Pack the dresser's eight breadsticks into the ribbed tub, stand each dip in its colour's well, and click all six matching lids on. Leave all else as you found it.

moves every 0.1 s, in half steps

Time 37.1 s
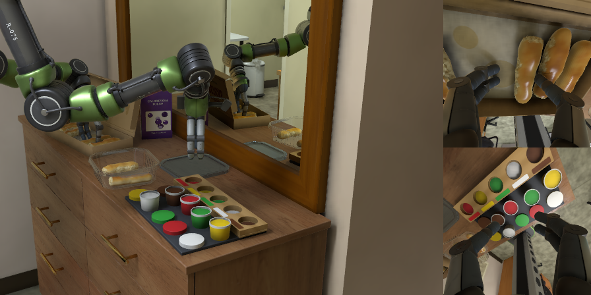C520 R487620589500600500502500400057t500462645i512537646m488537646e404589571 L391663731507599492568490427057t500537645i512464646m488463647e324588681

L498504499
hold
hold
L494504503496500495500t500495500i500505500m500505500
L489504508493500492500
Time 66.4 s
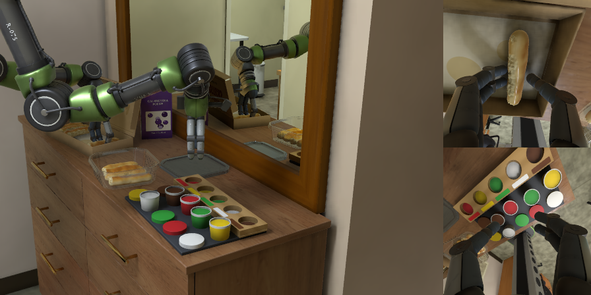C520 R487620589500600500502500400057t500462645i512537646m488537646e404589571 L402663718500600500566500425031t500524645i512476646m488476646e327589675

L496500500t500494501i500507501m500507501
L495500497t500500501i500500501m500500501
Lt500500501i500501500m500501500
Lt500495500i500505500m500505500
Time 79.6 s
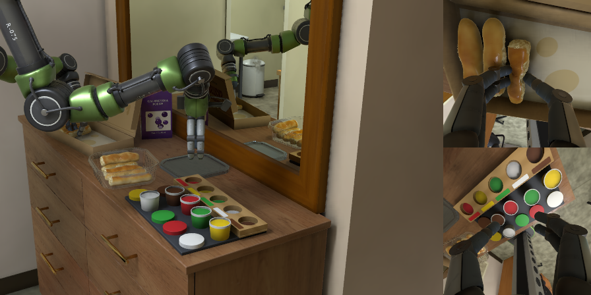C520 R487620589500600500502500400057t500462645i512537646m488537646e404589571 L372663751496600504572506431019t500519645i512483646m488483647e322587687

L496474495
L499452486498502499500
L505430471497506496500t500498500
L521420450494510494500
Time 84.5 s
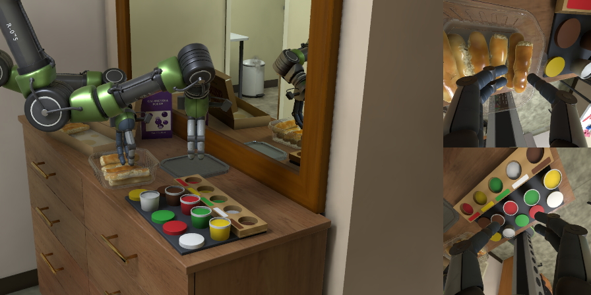C520 R487620589500600500502500400057t500462645i512537646m488537646e404589571 L435650648511597477540475412033t500526645i512476646m488476646e337588662

L449458586507492504500
L434468610509490505500
L428474620509490505500
L422484623508490507500
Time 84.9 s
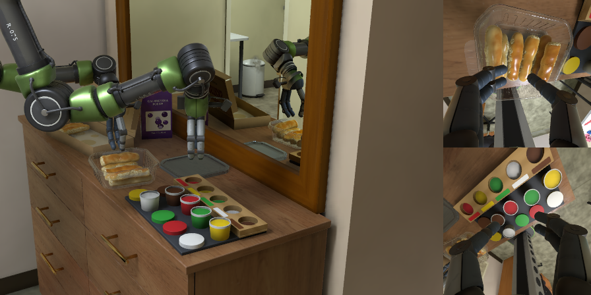C520 R487620589500600500502500400057t500462645i512537646m488537646e404589571 L425645666510598482545479413033t500526645i512475646m488475646e330590664

L421490625508490507500
L419496624508490507500
L420500623509488505500
L420502623509488505500
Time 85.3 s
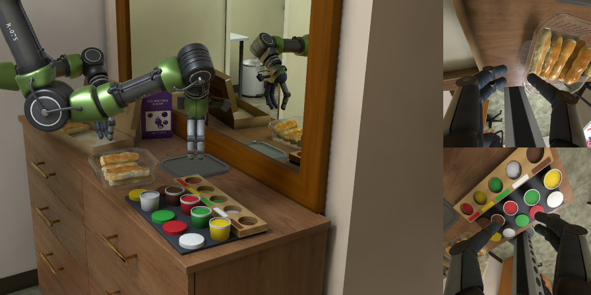C520 R487620589500600500502500400057t500462645i512537646m488537646e404589571 L412644686508599486551484416033t500526645i512475646m488475646e323591666

L419504624509488505500
L417506623509490505500
L417506623509490505500
L416506621510488506500
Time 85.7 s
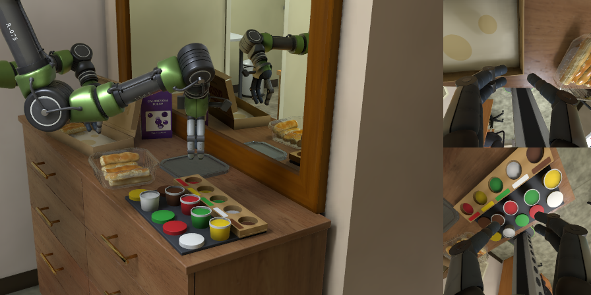C520 R487620589500600500502500400057t500462645i512537646m488537646e404589571 L398645707507599491557489419033t500526645i512475646m488475646e320592668

L416506621510488506500
L415506620509488505500
L415504620509490505500
L413502619509490505500
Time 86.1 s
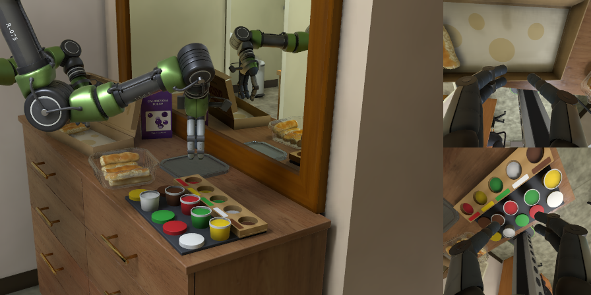C520 R487620589500600500502500400057t500462645i512537646m488537646e404589571 L384646726505600496562494422033t500526645i512475646m488475646e319591672

L413500619509492505500
L411496618506492506500
L411494613506494506500
L420490597
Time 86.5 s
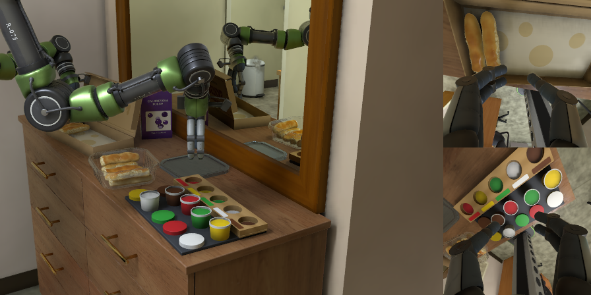C520 R487620590500600500502500400057t500462645i512537646m488537646e404589571 L370646746502600499566498425033t500526645i512475646m488475646e319589680

L432490577503496504500
L456492546501498503500
hold
hold
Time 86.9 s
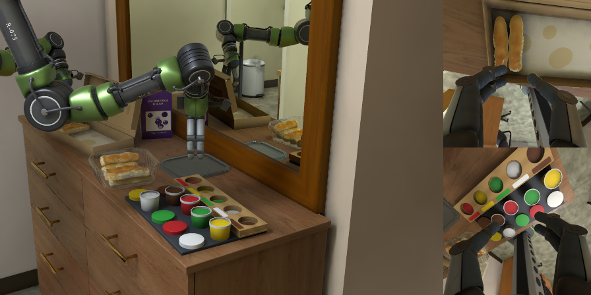C520 R487620590500600500502500400057t500462645i512537646m488537646e404589571 L362645754501600500567499426033t500526645i512475646m488475646e318588686

hold
hold
hold
L503504499502500501500t500505500i500495500m500495500
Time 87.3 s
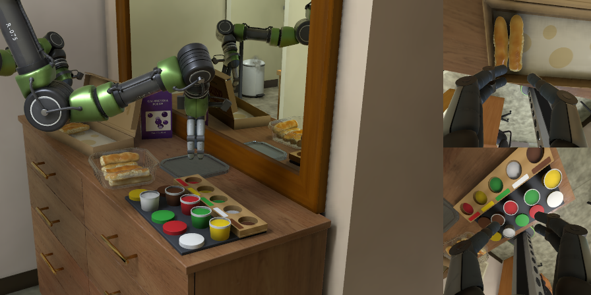C520 R487620590500600500502500400057t500462645i512537646m488537646e404589571 L363645754501600500567500426034t500526645i512475646m488475646e318588686

L510510499504500505500t500513500i500487500m500487500
L515516497506498506500t500521500i500479500m500479500
L520522497508498507500t500522500i500477500m500478500
L524528498509496508500i500484500
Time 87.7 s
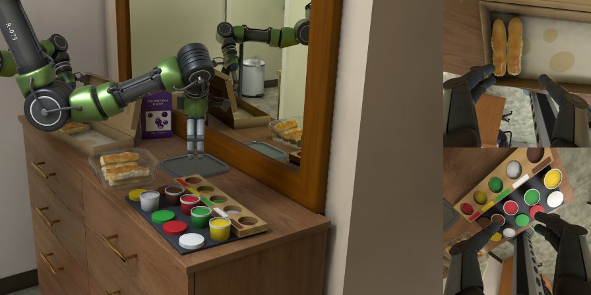C520 R487620590500600500502500400057t500462645i512537646m488537646e404589571 L365648754497600503567504426078t500548646i512453647m488453647e319588686

L530532496510496510500
L532534495510496510500
L532534495510496510500
L528532495511498509500m500499500
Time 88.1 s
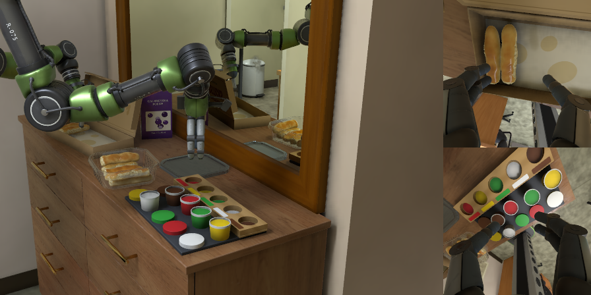C520 R487620590500600500502500400057t500462645i512537646m488537646e404589571 L371653753491599509568512428087t500553645i512448646m488449647e322587686

L525530496511498509500
L518526496
L513524498507498504500
L507520499503498502500
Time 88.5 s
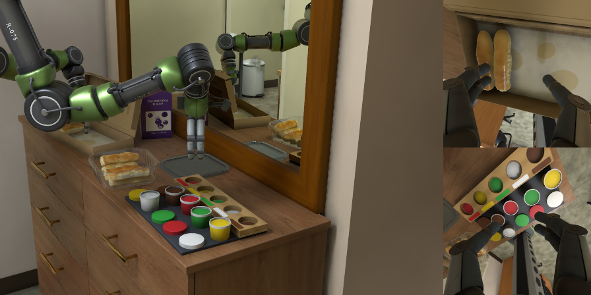C520 R487620590500600500502500400057t500462645i512537646m488537646e404589571 L374658753487598513568518430087t500553645i512448646m488448647e324587685

L503518499
L500518500
L498518499
L500518500
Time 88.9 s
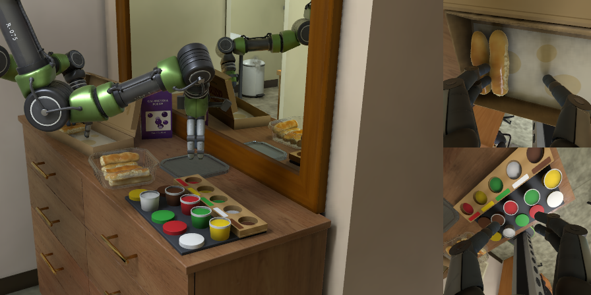C520 R487620590500600500502500400057t500462645i512537646m488537646e404589571 L374661753487598513569519430087t500553645i512448646m488448647e324587686

L498514499
L498510499
hold
hold
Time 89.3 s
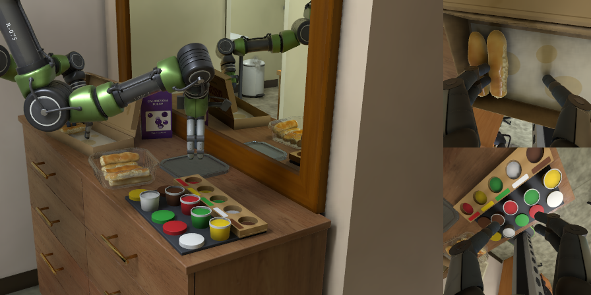C520 R487620589500600500502500400057t500462645i512537646m488537646e404589571 L374662753487598513569518430087t500552645i512448646m488448647e325586686

hold
L501504494504500505500t500495500i500505500m500504500
L506504490509500508500t500487500i500513500m500512500
L507502488512500511500m500512500
L506502490510500510500t500487500i500512500m500512500
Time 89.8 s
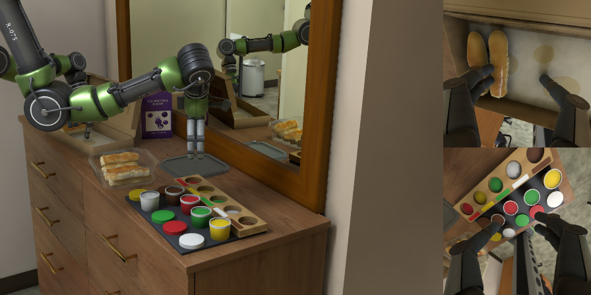C520 R487620589500600500502500400057t500462645i512537646m488537646e404589571 L375662752485597516568522430071t500544645i512457646m488455646e325587685

L503504490510500510500t500493500i500506500m500507500
L502504492509500509500m500503500
L502502492509500509500t500493500i500506500m500506500
L502502492509500509500t500491499i500508499m500508499
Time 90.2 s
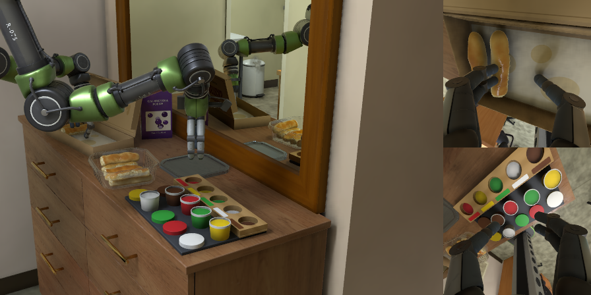C520 R487620589500600500502500400057t500462645i512537646m488537646e404589571 L376662751479596521567529431058t500537645i512462646m488461646e326587683

L502504492510500510500t500491499i500508499m500508499
L505502491511500509500t500493499i500508499m500508499
L504500493509500508500t500504501i500500501m500501501
L504500493506500506500
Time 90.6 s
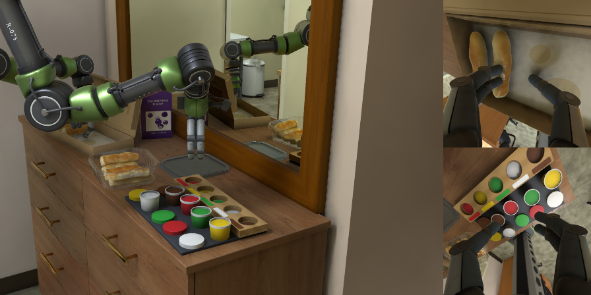C520 R487620590500600500502500400057t500462645i512537646m488537646e404589571 L377662750474593527565537433043t500528644i512469646m488468646e326588681

hold
Lt500506502
L499502497t500506502
L500502496497500496500t500507501
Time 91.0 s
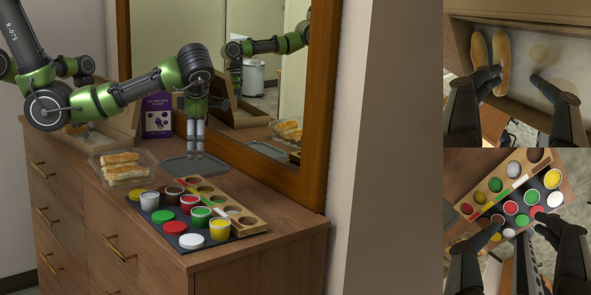C520 R487620589500600500502500400057t500462645i512537646m488537646e404589571 L378662750473592528564539434047t500530645i512466647m488466647e327588681

L505498491491500491500t500508501
L507494488484500484500t500508501
L502482492478500481500t500508501m500501500
L493470501478500478500
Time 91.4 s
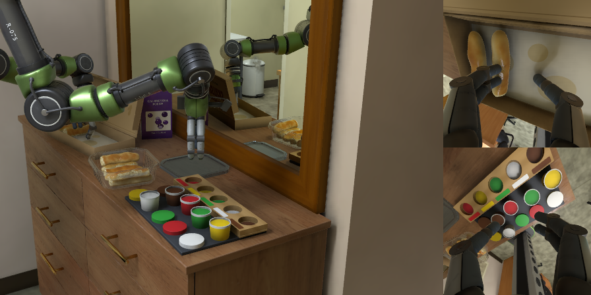C520 R487620589500600500502500400057t500462645i512537646m488537646e404589571 L379661748479595521567530432054t500537646i512466647m488466647e326588681

L471464516475500475500t500499500
L451464525472500473500t500496499
L447470530472500473500
L453476526476500477500t500497500
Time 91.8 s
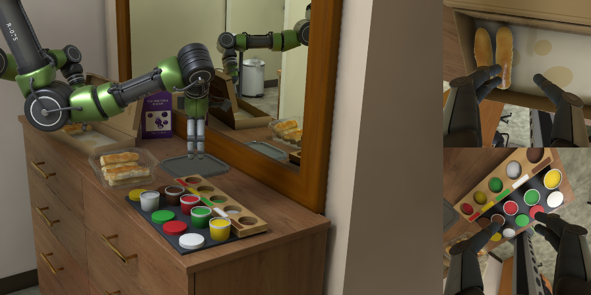C520 R487620589500600500502500400057t500462645i512537646m488537646e404589571 L374655751494600507570509429052t500536645i512466647m488467647e322587685

L468486516
Lt500499500
L495498502498500499500
hold
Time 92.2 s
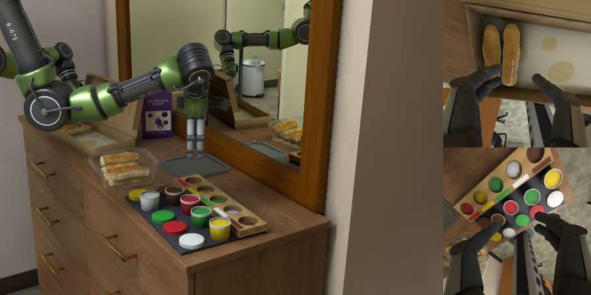C520 R487620590500600500502500400057t500462645i512537646m488537646e404589571 L370654753500600501570501428050t500534645i512466647m488467647e321587688

hold
hold
L502502497503500502500t500509500i500492500m500492500
L507504495506500506500t500517500i500484500m500483500
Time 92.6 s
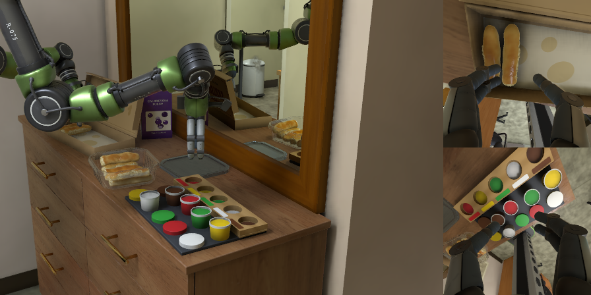C520 R487620590500600500502500400057t500462645i512537646m488537646e404589571 L370654753499600501570501428059t500539646i512463647m488463647e321587688

L516508493509500509500t500517500i500483500m500482500
L521510491512500511500
L524514490514500512500t500505500
L522516489515502513500
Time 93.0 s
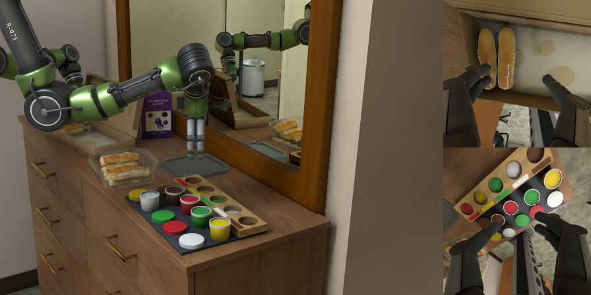C520 R487620590500600500502500400057t500462645i512537646m488537646e404589571 L374656752492599508569511429087t500552646i512449647m488448647e323587686

L517518491512502511500
L511518492509502508500
L507520495504500505500
L504522497
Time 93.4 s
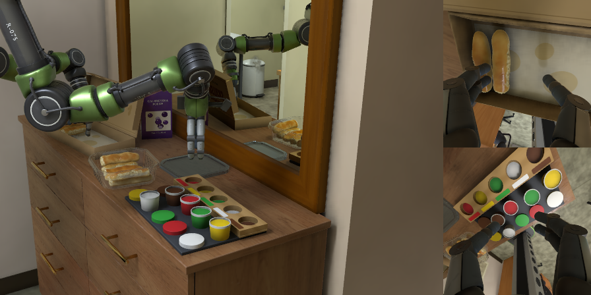C520 R487620589500600500502500400057t500462645i512537646m488537646e404589571 L376659751488598512568518429088t500553646i512448647m488448647e324587685

L501524498
L501522498
L500514500
L498508499
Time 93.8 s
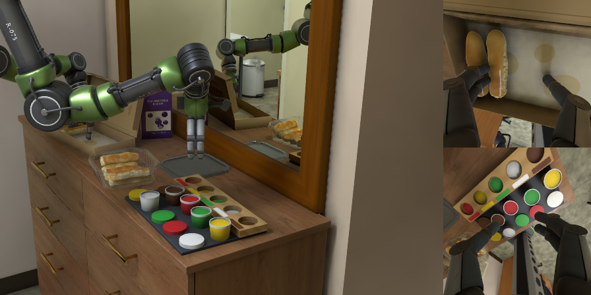C520 R487620589500600500502500400057t500462645i512537646m488537646e404589571 L376662751488598512568517429088t500552646i512448647m488447647e325587686

L498506499
L498506499502500501500m500501500
Lt500501500
hold
L500506496503500502500t500492500i500508500m500508500
L505504491508500507500t500488500i500512500m500512500
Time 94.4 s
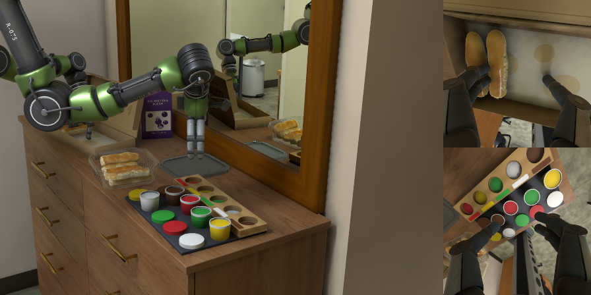C520 R487620589500600500502500400057t500462645i512537646m488537646e404589571 L376662751488599512568517429085t500552645i512449647m488449647e325587686

L506502490511498509500t500488500i500512500m500512500
L506502490512498511500t500487500i500512500m500512500
L502502492510498510500t500499500i500501500m500501500
L502504492509500509500t500495500i500504500m500504500
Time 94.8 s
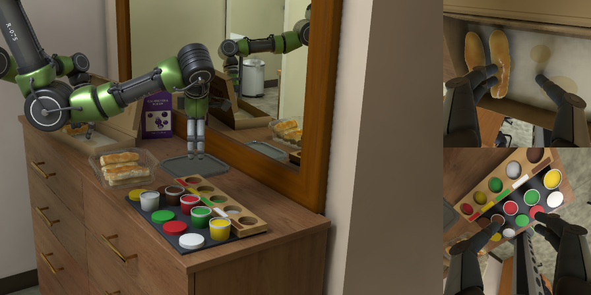C520 R487620589500600500502500400057t500462645i512537646m488537646e404589571 L378662750483597518567525430062t500540645i512460647m488460647e326587683

L502504492509500509500t500492499i500507499m500507499
L503504490509500509500t500491499i500509499m500509499
L503502490509500509500t500491499i500508499m500509499
L502502492509500508500t500493500i500508500m500508500
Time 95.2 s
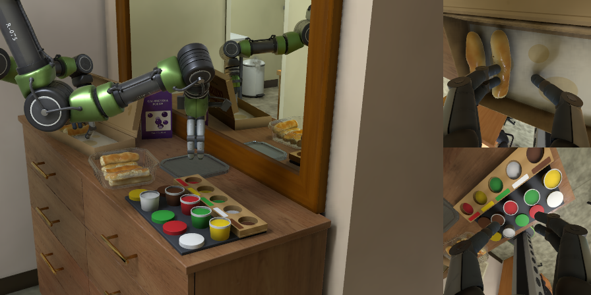C520 R487620589500600500502500400057t500462645i512537646m488537646e404589571 L379662749478595522566531432048t500531644i512466646m488466646e326588682

L502500492509500508500t500503501i500501501m500501501
L502502492508500507500
L501500494506500506500t500506501
L500502496t500506501
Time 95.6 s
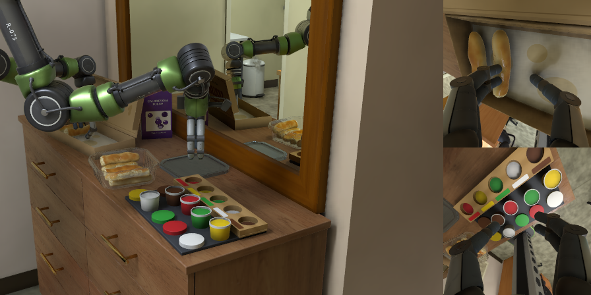C520 R487620589500600500502500400057t500462645i512537646m488537646e404589571 L379662748474593527565537433046t500530644i512467647m488467647e327588680

Lt500506501
L499502497497500498500t500507501
L501500494492500493500t500508502
L506496490486500488500t500508502
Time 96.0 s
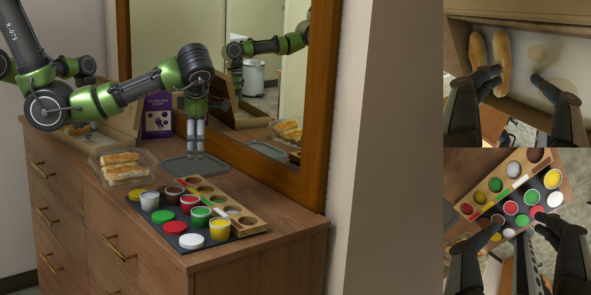C520 R487620589500600500502500400057t500462645i512537646m488537646e404589571 L380662748475593526565537433048t500531645i512467647m488466647e327588680

L504488489482500483500t500508502
L498476495479500479500
L483466506476500477500t500501500m500501501
L460464521473500474500t500497499
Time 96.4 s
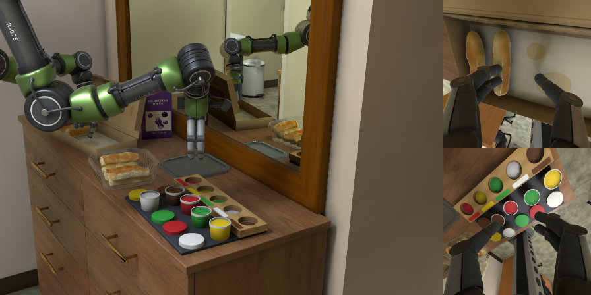C520 R487620589500600500502500400057t500462645i512537646m488537646e404589571 L380659746485597516568522430055t500539647i512467647m488467647e325588681

L448468531473500474500t500496499m500501500
L447474530476500477500m500500499
L460482523482500483500
hold
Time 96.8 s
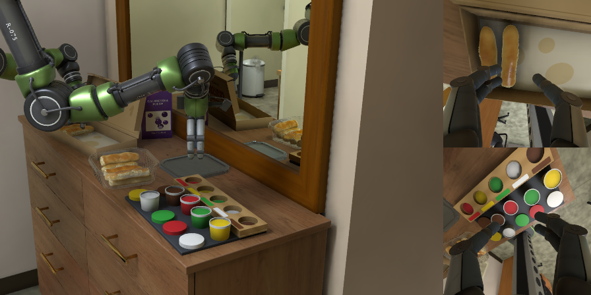C520 R487620590500600500502500400057t500462645i512537646m488537646e404589571 L373654751498600502569503428051t500535646i512467647m488467647e322587686

hold
hold
hold
hold
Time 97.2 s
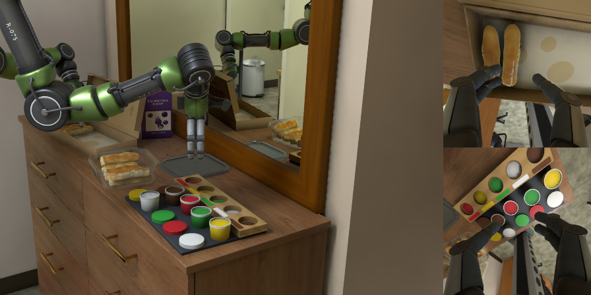C520 R487620590500600500502500400057t500462645i512537646m488537646e404589571 L372654751500600501569501428051t500535646i512467647m488467646e321587687

L497498498
hold
Lt500504500i500496500m500496500
L504502497501500503500t500512500i500487500m500487500
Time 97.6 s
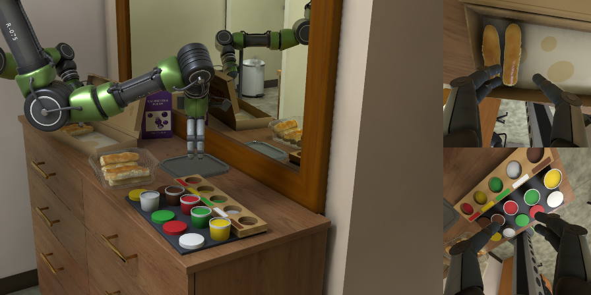C520 R487620590500600500502500400057t500462645i512537646m488537646e404589571 L372654751500600501569501428052t500536646i512466647m488466646e321587687

L510506494504500505500t500518500i500482500m500482500
L517510491509502509500
L520512488512502511500
L522514489515504513500
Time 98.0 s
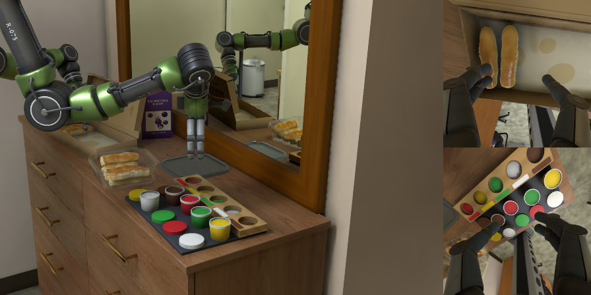C520 R487620590500600500502500400057t500462645i512537646m488537646e404589571 L374655750495600504569506428086t500553646i512449647m488450647e323587686

L521516491515502513500
L517518491513502510500m500499500
L511518492508502507500
L506520494
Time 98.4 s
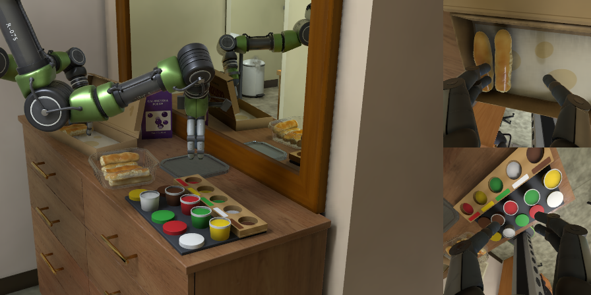C520 R487620589500600500502500400057t500462645i512537646m488537646e404589571 L377658749489599512567516428088t500553646i512449647m488448646e324587684

L504522497
L501524498
L501522498
L500514500
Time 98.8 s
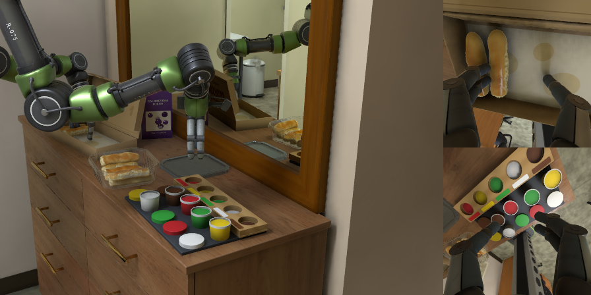C520 R487620590500600500502500400057t500462645i512537646m488537646e404589571 L378662749488599512567517427088t500553646i512448647m488448646e325587685

hold
L498506499
hold
hold
L501504494506498506500t500492500i500508500m500509500
